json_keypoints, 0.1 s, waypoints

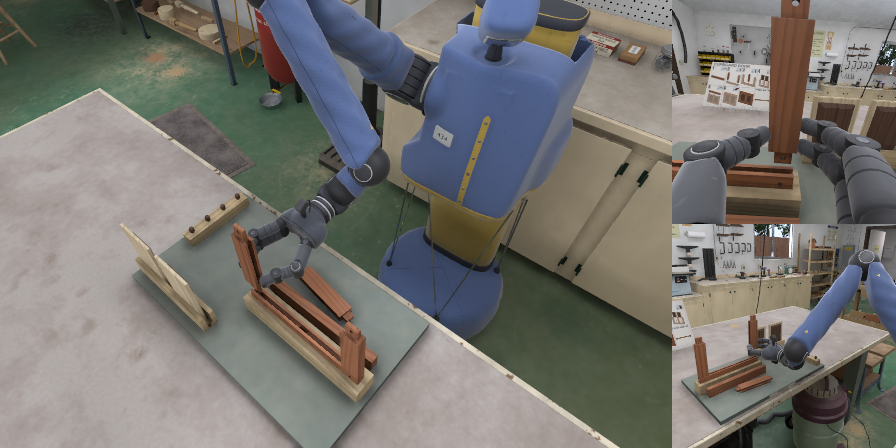R 838 -96 156, 99 -3 -10, -3 -100 1, 34, tips 0 -28 176, 15 28 178, -15 28 178. Base. Camera 1107 356 890, -48 -42 -77, -63 78 -3
{"arm": {"points": [718.3, -91.9, 167.5, 838.6, -69.2, 155.6, 836.8, -123.0, 155.9], "thumb": [0.0, -28.5, 176.0], "index": [15.2, 27.9, 177.8], "middle": [-15.2, 27.6, 177.9]}, "base": [0.0, 0.0, 0.000]}

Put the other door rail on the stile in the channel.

{"arm": {"points": [717.1, -90.7, 160.3, 837.1, -74.9, 148.0, 835.8, -114.6, 148.2], "thumb": [0.0, -3.3, 166.4], "index": [15.2, 8.0, 170.9], "middle": [-15.2, 7.7, 171.1]}, "base": [-0.1, -0.1, -0.001]}
